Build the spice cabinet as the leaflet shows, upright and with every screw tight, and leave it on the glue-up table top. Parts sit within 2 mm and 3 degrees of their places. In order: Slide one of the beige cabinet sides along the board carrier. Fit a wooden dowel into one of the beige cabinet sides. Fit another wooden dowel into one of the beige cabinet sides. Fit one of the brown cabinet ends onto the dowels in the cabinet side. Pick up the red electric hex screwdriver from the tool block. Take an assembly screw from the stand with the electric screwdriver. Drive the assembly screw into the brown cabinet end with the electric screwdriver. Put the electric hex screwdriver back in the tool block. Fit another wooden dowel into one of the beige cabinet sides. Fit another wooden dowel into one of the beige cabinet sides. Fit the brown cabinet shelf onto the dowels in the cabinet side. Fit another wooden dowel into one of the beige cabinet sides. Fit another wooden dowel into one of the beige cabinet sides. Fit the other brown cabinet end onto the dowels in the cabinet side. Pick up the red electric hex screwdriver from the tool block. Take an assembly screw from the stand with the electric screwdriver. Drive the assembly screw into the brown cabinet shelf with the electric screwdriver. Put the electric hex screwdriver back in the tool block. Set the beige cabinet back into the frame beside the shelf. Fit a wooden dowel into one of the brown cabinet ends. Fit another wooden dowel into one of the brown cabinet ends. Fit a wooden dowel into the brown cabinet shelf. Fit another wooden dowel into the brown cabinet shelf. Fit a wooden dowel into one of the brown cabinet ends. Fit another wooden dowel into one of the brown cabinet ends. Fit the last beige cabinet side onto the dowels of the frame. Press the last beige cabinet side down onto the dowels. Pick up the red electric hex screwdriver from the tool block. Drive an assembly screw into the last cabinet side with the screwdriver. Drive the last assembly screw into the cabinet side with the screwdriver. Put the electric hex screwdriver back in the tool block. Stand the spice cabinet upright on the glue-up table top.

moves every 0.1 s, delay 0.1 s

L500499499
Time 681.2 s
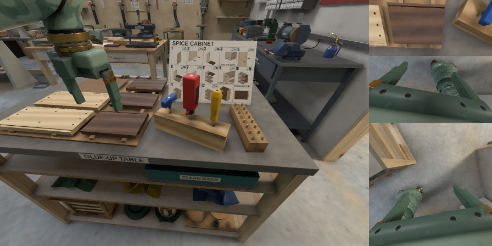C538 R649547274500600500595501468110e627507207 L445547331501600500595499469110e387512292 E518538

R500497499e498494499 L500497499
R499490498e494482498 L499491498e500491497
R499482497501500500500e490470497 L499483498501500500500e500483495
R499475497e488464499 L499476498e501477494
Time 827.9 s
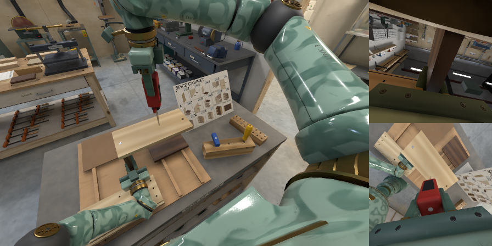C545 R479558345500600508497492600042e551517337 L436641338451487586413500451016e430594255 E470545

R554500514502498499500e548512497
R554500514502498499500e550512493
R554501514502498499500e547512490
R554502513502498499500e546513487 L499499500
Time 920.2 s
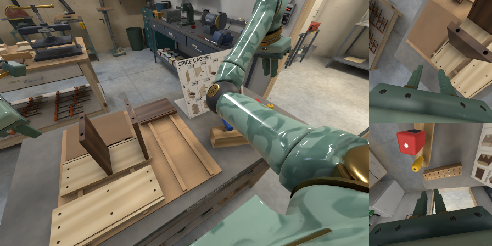C545 R587561382539592496457522588018e532551335 L398569315481593532577535447040e377533234 E470545

R534503522504515510500
R530527515505514510500
R524543508505512509500
R519549503504510508500
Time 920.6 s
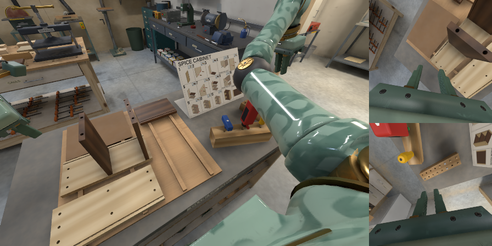C545 R600570389524597495474512596018e548545338 L398569315481593532577535447040e377533234 E470545

R517551501504509508500 L500499499
R517551500504509507500
R518552500504509507500
R518552500504509507500
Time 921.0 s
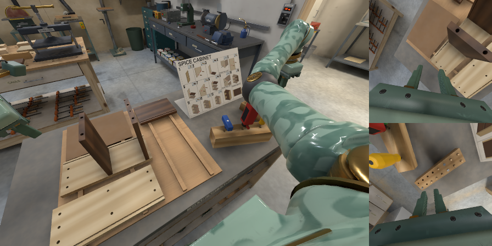C545 R607592389513599497486505599018e556556337 L398569315481593532577535447040e377533234 E470545

R517551500504509508500
R516548500503509507500
R514539500503508506500
R510528500503505504500
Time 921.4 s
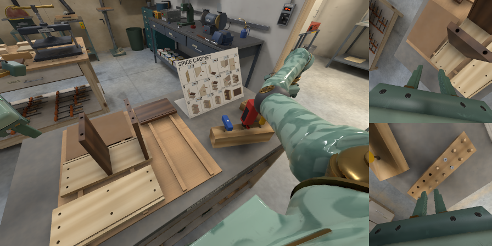C545 R614613389502600500499500600018e567563333 L398569315481593532577535447040e377533234 E470545

R505514500501503502500
R501504500
hold
hold
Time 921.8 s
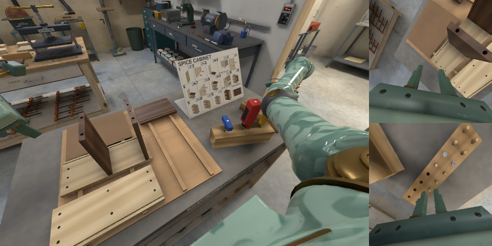C545 R616617389500600501502499600018e570564333 L398569315481593532577535447040e377533234 E470545

hold
R501498500501500499500
R504496501501501498500e502504498
R509492502502502496500e505504497
R514488503503503494500e505504497
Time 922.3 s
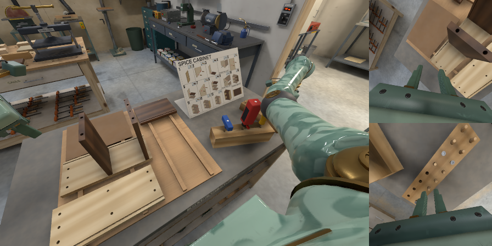C545 R617615390504600502503498600018e571565332 L398569315481593532577535447040e378533234 E470545

R517484506504504491500e505505497
R518480508505504489500e506506496
R516476511506503488500e507507495
R513474513507502487500e508508494
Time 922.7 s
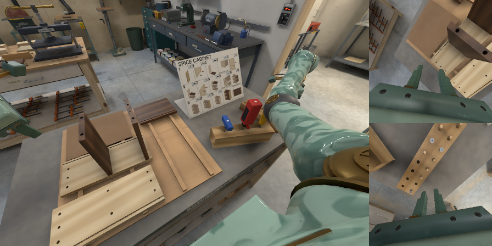C545 R624607393519598509508490599018e574567330 L398569315481593532577535447040e377533234 E470545

R507474516508501486500e508510493
R498476519508499486500e509510493
R489480521507496487500e510510492
R479487522506493489500e511510492
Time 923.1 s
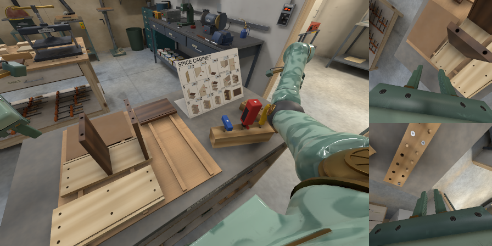C545 R624597401538591519503478598018e577571328 L398569315481593532577535447040e377533234 E470545

R473497521504490494500e516505492
R474508516501488503500e522496493
R480515508498489509500e526489494
R486519499495492512500e526486494
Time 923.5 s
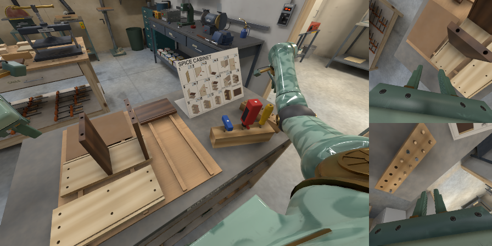C545 R613599408535590527488476596018e585570324 L398569315481593532577535447040e378533234 E470545

R491522490493495513500e525486493
R495522484492498513500e525485492
R500521480491500512500e522485492
R504519477491503512500e519486493
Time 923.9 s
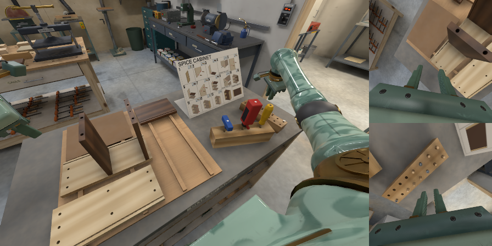C545 R611609402518597517487486598018e595564321 L398569315481593532577535447040e377533234 E470545

R507516477492505511500e517488493
R508512478493506510500e514489493
R508509479494506508500e513490495
R508506483495505506500e509492495
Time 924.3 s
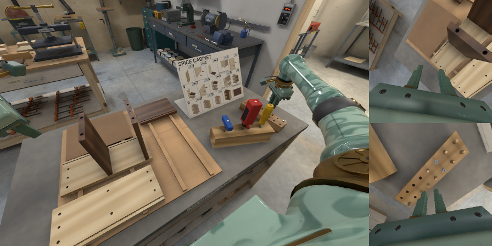C545 R613615394506600506496494600018e600561319 L398569315481593532577535447040e377533234 E470545

R506504486496504505500e507494497
R504502491497503504500e503496499
hold
hold
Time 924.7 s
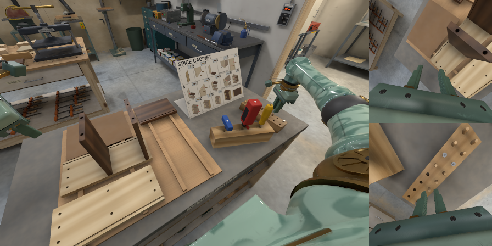C545 R616617389500600500502500600018e603558317 L398569315481593532577535447040e377533234 E470545

hold
hold
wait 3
R500506498
R500513498500501500500
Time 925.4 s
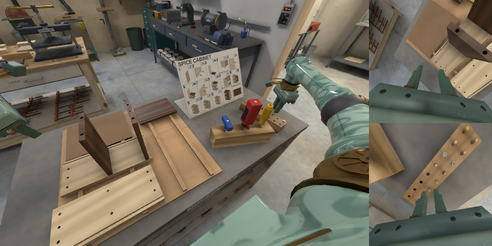C545 R615618389500600500501500600018e603558317 L398569315481593532577535447040e377533234 E470545

R500516498
R500514499
hold
R500502500
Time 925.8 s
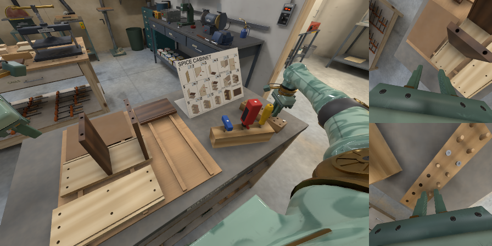C545 R615623388500600500502500600018e602560317 L398569315481593532577535447040e377533234 E470545

hold
R500499499500500500482
hold
hold
hold
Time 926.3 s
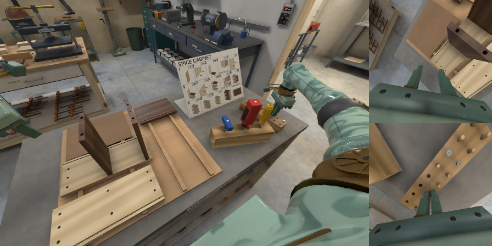C545 R615623388500600500502500600006e602560317 L398569315481593532577535447040e377533234 E470545

R500500500
hold
hold
hold
R500492500
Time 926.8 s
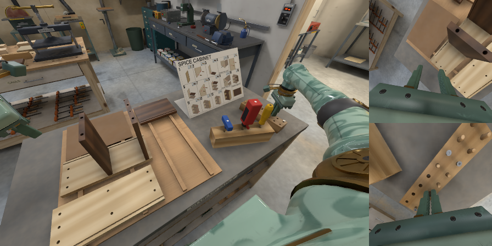C545 R615624389500600500502500600006e602560317 L398569315481593532577535447040e377533234 E470545

R500484500
R496475500
R489470501
R476472503
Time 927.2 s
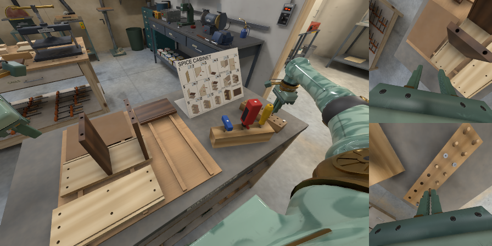C545 R613614389500600501502499600006e604557317 L398569315480593532577535447040e377533234 E470545

R461478506
R454482507
R453483508
R452482506
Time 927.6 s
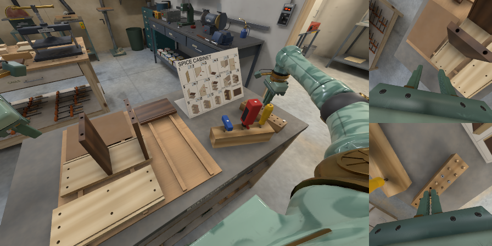C545 R598606392501600501502499600006e603557318 L398569315480593532577535447040e377533234 E470545

R451483504
R452484500
R451485497
R452487492
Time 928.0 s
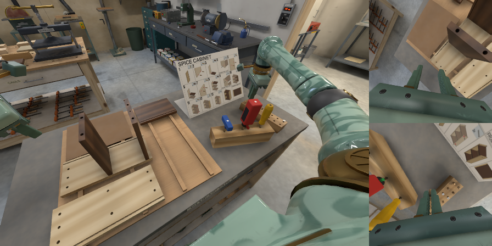C545 R577599393501600501502499600006e596557323 L398569315480593532577535447040e377533234 E470545

R452489487
R453491481
R455492477
R458494473
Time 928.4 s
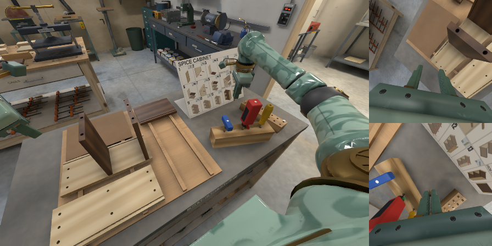C545 R555594386501600501502499600006e593557325 L398569315480593532577535447040e378533234 E470545

R460495471
R468497476
R477498482
R488499490
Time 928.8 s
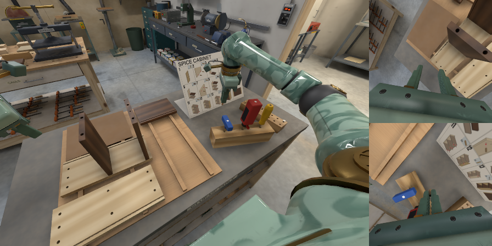C545 R541592376501600501502499600006e592556326 L398569315481593532577535447040e378533234 E470545

hold
R500500499499500500500
hold
R500499500
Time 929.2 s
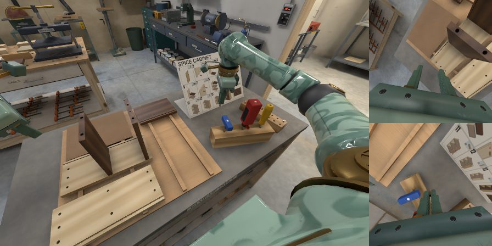C545 R540593375501600500502500600006e591556326 L398569315481593532577535447040e377533234 E470545

hold
R501493500e503488499 L500493499e500492498
R501485499e505473498 L501485499501500500500e502481496
R501477499501500501500e504465497 L501477499e503473496
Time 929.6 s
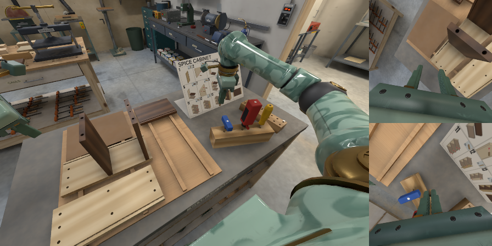C545 R539592375501600500502500600006e592553327 L398568316481592533577535447040e378531234 E470545

R501475499e502466497 L501476498e504472497
R500478499e500470498 L500478499e504475498
R500485500499500500500e500476499 L500484501e503481499
R499493500e499486500 Le502490500
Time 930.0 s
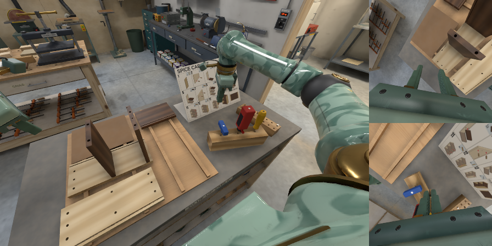C545 R538592378500600501502499600006e591549329 L396568318481592533577535447040e378530236 E470545

hold
R500499500
hold
hold
hold
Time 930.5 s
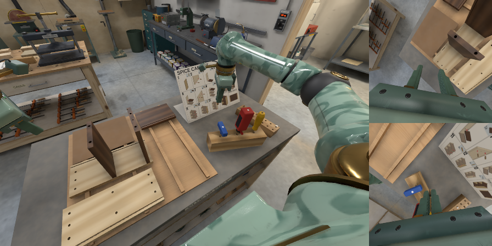C545 R538593378500600500502500600006e591549329 L396569319481592533577535447040e378531236 E470545

B500505503
B500514508
B499526515
L495500497500500499500 B499537522
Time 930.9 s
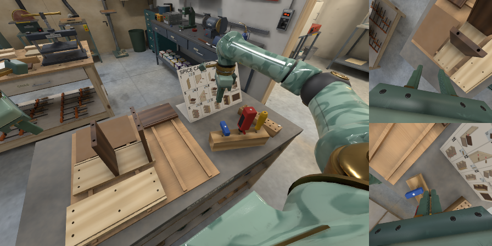C545 R537593378500600500502500600006e589549328 L396569318480592533577535447040e377530235 E470545

L496500497 B498546527
B498552531
B498555533
B498554532
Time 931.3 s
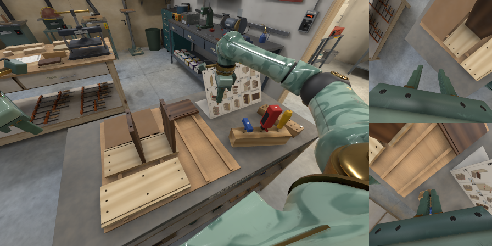C545 R538593378500600500502500600006e591549329 L396569319481592533577535447040e378531236 E470545

B498552531
B498546527
B499539523
B499528517
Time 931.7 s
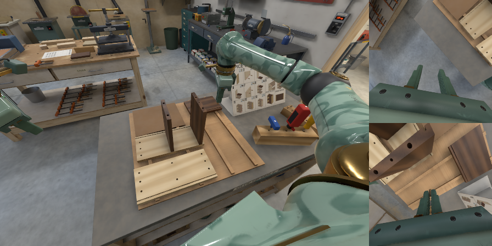C545 R538592378501600500502500600006e591549329 L396569319481592533577535447040e378531236 E470545

B499517510
hold
hold
hold
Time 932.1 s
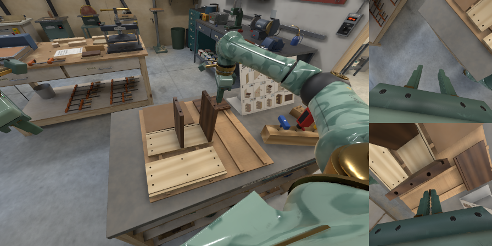C545 R538593378500600500502500600006e590549329 L396569319481592533577535447040e377531236 E470545

hold
hold
hold
hold
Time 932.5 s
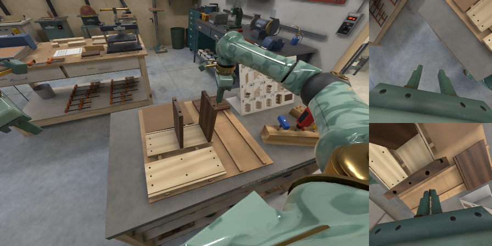C545 R538593378500600500502500600006e591549329 L396569319481592533577535447040e378531236 E470545

hold
hold
hold
R497490505
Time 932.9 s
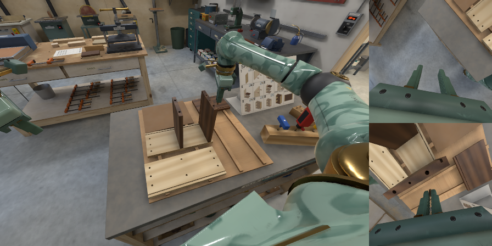C545 R538593378500600500502500600006e591549329 L396569319481592533577535447040e378531236 E470545

R493480511500501500500
R486470517501501500500
R479464521501502500500
R472462520501502500500
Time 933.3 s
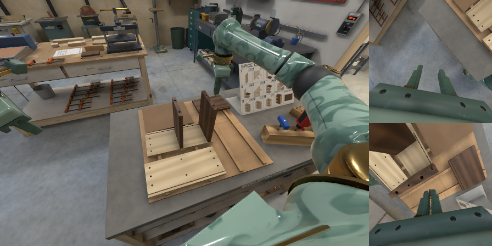C545 R532581385500600500504500600006e581544334 L396569319481592533577535447040e377531236 E470545

R465466516501503500500
R458473509501503500500
R453480504501503500500
R449488498501503501500
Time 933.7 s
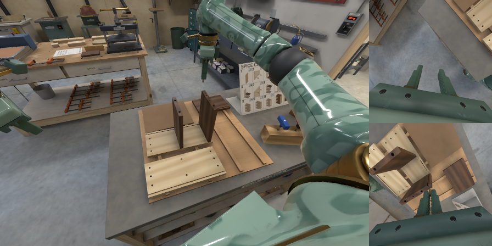C545 R515569390500600501508499600006e563536339 L396569319481592533577535447040e378531236 E470545

R448495493500503501500
R449502490500503500500
R451508488500503500500
R454516486500503500500
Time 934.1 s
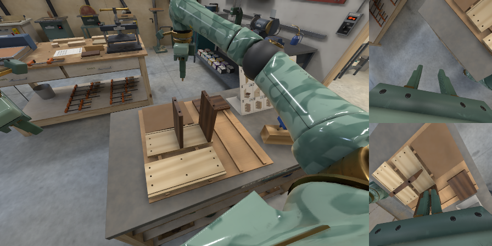C545 R493570386500600501512499599006e546534339 L396569319481592533577535447040e378531236 E470545

R457523485500503500500
R462531484500503501500
R467535483500502501500
R474540483500502500500
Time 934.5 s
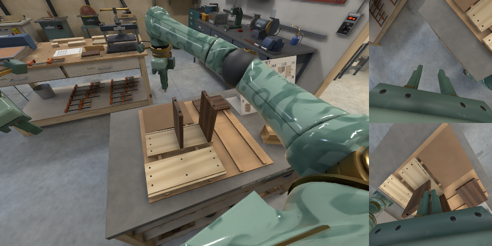C545 R478580381500600500516500599006e537538338 L396569319481592533577535447040e378531236 E470545

R478543483500502500500
R481546483500502500500
R482546483
R483546484500502500500
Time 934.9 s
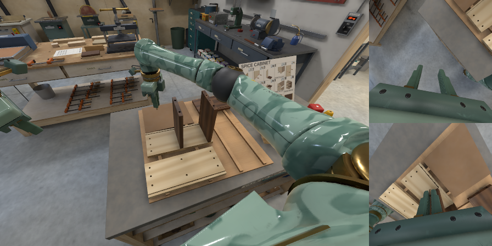C545 R468602373501600500519500598006e530551335 L396569319481592533577535447040e378531236 E470545

R483546483
R483546483501502501500
R483545484501502501500
R486537487500502500500
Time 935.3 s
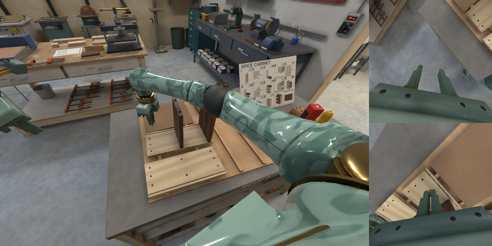C545 R460622366500600500522500598006e524561330 L396569319481592533577535447040e378531236 E470545

R490525491
R495513494
R499504498
hold
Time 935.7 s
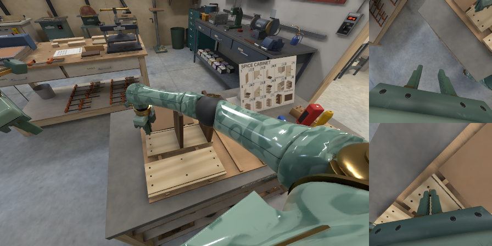C545 R457629363500600500523500597006e520564328 L396569319481592533577535447040e378531236 E470545

hold
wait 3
R500498500
hold
hold
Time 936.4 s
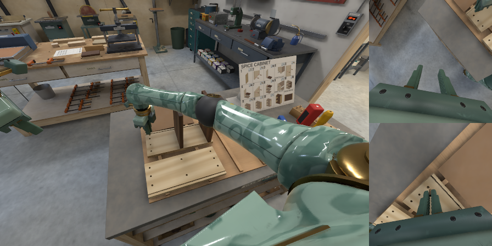C545 R457628363500600500523500597006e520564328 L396569319481592533577535447040e378531236 E470545

hold
hold
Re502491503
Re501485505
Re500483505
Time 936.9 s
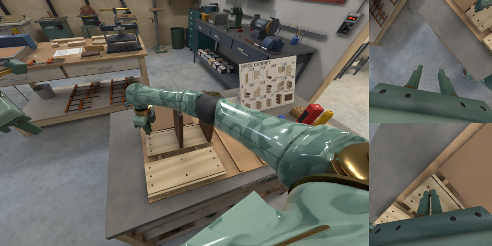C545 R457628363500600500523500597006e520561329 L396569319481592533577535447040e378531236 E470545

R500499499e499484504
Re498485503
Re497485502
hold
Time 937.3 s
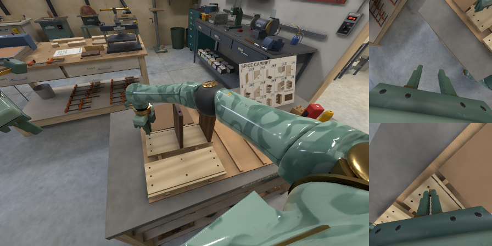C545 R457628363501600500523500597006e520556330 L396569318481592533577535447040e378530235 E470545

hold
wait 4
R500500500
R500503499e498498499
R500505498
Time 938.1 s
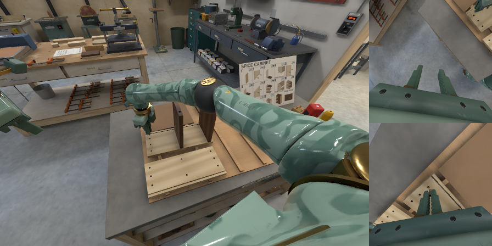C545 R457628363501600500523500597006e519553330 L396569318481592533577535447040e378530235 E470545

R500505498
R501505498
R501505498501501501500
R500505498
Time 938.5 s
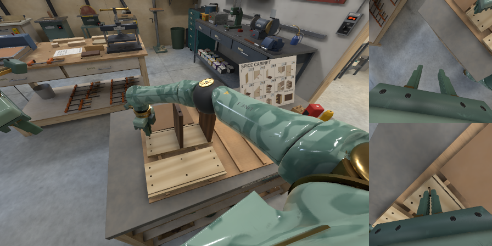C545 R457631362500600500523500597006e519554330 L396569318481592533577535447040e378530236 E470545

R500505498
R500505499
R500505500
R500505500
